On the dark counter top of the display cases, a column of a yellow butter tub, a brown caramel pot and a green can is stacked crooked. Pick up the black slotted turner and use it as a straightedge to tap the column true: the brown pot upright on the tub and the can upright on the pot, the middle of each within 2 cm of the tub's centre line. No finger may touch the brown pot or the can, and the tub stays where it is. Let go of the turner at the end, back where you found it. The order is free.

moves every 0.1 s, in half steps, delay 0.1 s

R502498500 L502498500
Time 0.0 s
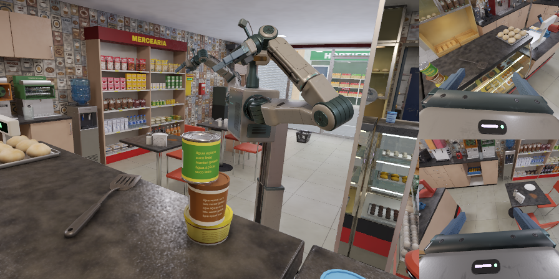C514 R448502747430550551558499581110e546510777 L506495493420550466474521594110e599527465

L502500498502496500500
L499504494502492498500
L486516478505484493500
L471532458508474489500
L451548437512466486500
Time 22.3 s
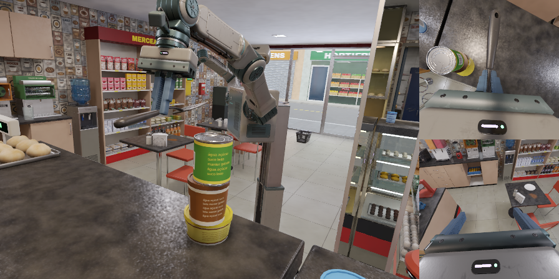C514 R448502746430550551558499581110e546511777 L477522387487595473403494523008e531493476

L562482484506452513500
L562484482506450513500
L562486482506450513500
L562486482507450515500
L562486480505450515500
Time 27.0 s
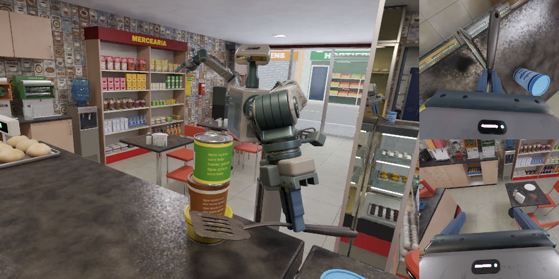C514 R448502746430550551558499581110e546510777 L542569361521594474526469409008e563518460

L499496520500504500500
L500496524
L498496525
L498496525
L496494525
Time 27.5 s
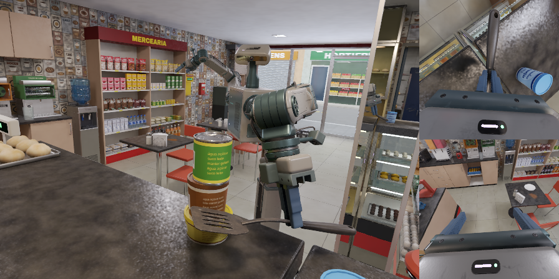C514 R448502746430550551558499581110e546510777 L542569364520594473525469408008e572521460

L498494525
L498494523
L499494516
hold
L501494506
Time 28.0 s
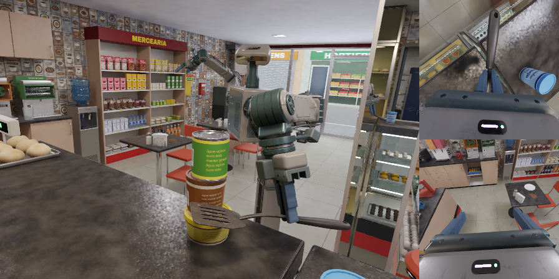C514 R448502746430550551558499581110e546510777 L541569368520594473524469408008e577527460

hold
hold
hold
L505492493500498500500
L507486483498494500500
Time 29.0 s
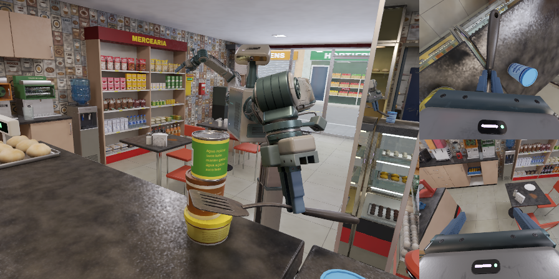C514 R448502746430550551558499581110e546510777 L540558360517593467527463411008e567515461

L454358467473516510500
L435364484477524508500
L419374503481530505500
L406388522488538502500
L400402535494544499500
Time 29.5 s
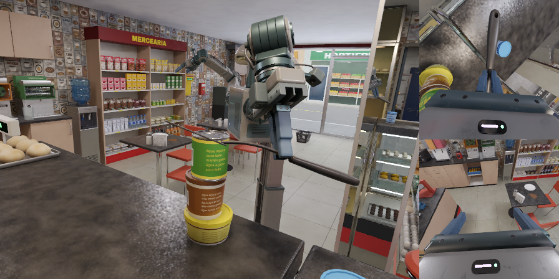C514 R448502746430550551558499581110e546510777 L526529355504586449514449415008e555502466

L398420543497548496500
L398438547499550494500
L401456549501550492500
L403470548502550489500
L405482548504550487500
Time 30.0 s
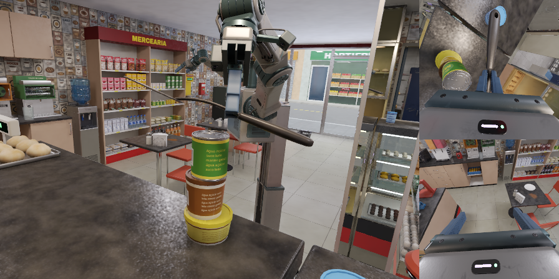C514 R448502746430550551558499581110e546510777 L507517363492586449485449415008e549495470

L406494546504548487500
L408504547504548487500
L410516547504548487500
L411526549502548486500
L413536549502548486500
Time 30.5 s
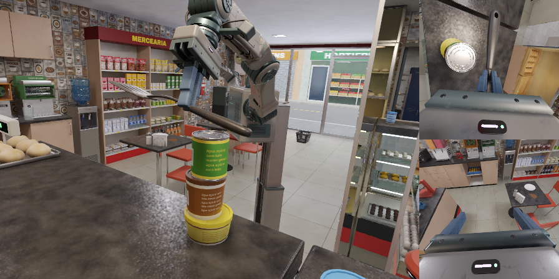C514 R448502746430550551558499581110e546511777 L487518372484588456452454425008e540493473

L411544549502548486500
L413556551502550486500
L411566551502550486500
L412576555500548486500
L412584555500548486500
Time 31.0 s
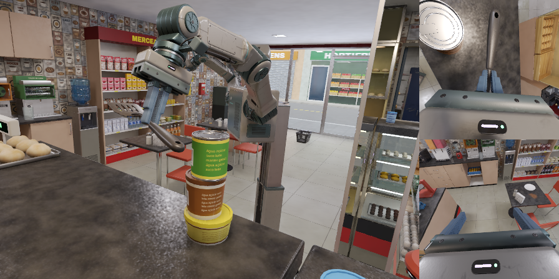C514 R448502746430550551558499581110e546511777 L469529382479591463425461447008e533493475

L414592559500548486500
L417596560500546486500
L417600560498544486500
L419602560496544487500
L418602558496544487500
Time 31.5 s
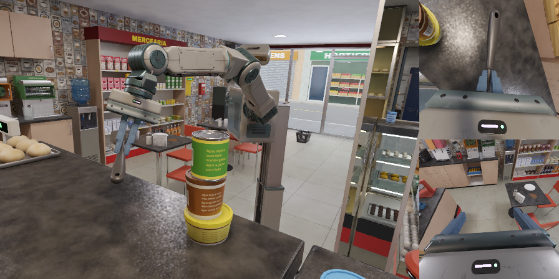C514 R448502746430550551558499581110e546511777 L449551395478593470407471478008e524496477

L422604557496542487500
L422604557496542488500
L432600552494536491500
L446592541495530493500
L466576528497518494500
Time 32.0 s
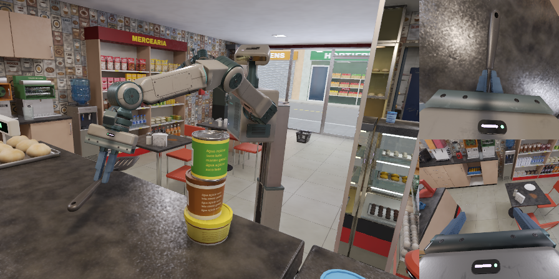C514 R448502746430550551558499581110e546511777 L434571405478594472402478504008e513501480

L486558514500510498500
L497540507
L503528504
L504518501
hold
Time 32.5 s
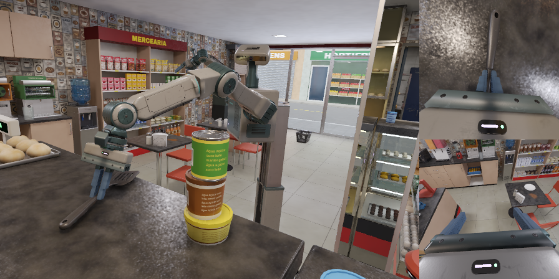C514 R448502746430550551558499581110e546511777 L431583408478594473403480510008e508507481

hold
L502500502
hold
hold
L502498500498500498520
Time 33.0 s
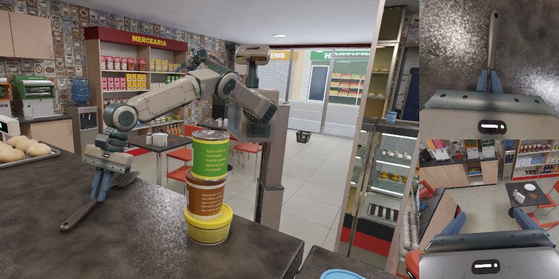C514 R448502747430550551558499581110e546511777 L431583408478594474403480510008e508507481

hold
hold
L502498500498500500500
L502494502
L505484503
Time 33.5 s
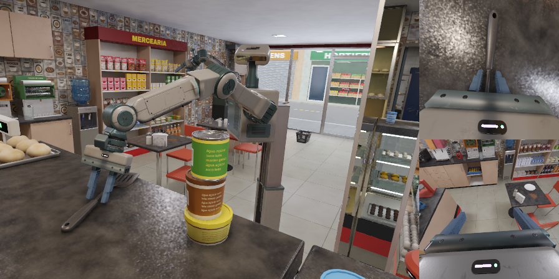C514 R448502747430550551558499581110e546511777 L431583408478594473402480510028e508507481

L507468505500500500528
L510448509
L514432514498500500533
L529422526494498501500
L547422539490498502514
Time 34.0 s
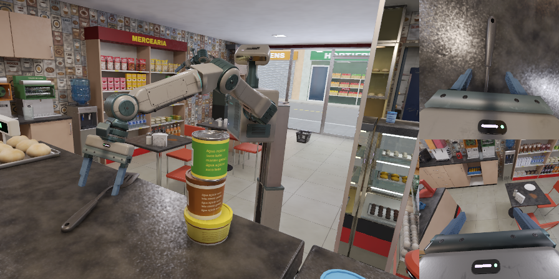C514 R448502746430550551558499581110e546511777 L433574409478594472402480510082e512500481

L568428554486496502500
L581438564482496501509
L587446571480496501500
L587450571478496502507
L582454568480496501500
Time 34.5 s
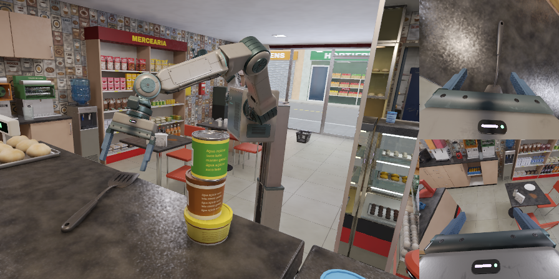C514 R449502747430550551558499581110e546511777 L448561422478589460402480510107e539485478

L573458561482496501503
L558466547486498500500
L544476533488498502500
hold
L513494508
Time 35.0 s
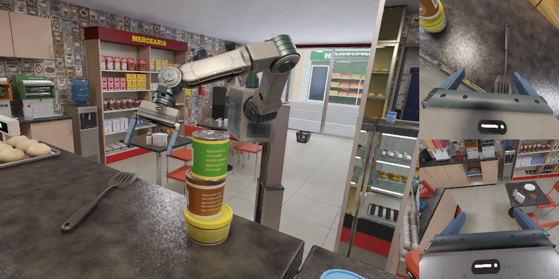C514 R448502747430550551558499581110e546510777 L459555431477584451403480510110e556484475

hold
hold
hold
hold
hold
hold
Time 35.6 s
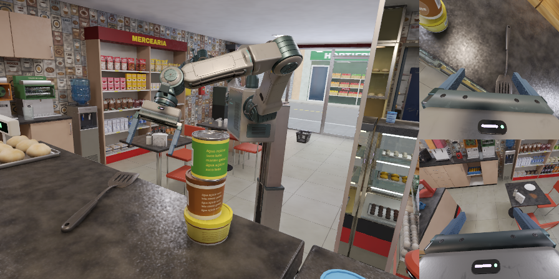C514 R448502747430550551558499581110e546511777 L459555431478584450403480510110e558485475

L502498500
hold
hold
L502498500
hold
hold
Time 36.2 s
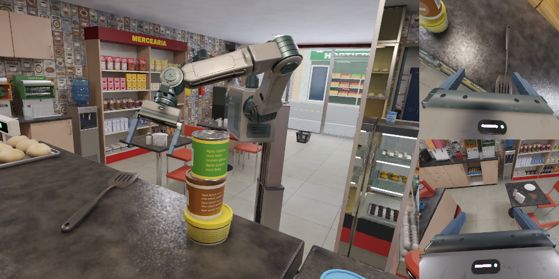C514 R448502747430550551558499581110e546511777 L459555431478584450403480510110e558485475

hold
hold
hold
hold
hold
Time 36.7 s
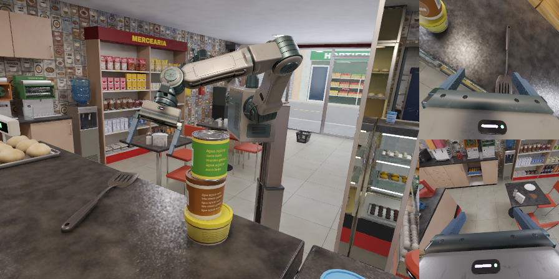C514 R448502747430550551558499581110e546511777 L459555431477584450403480510110e558485475

done
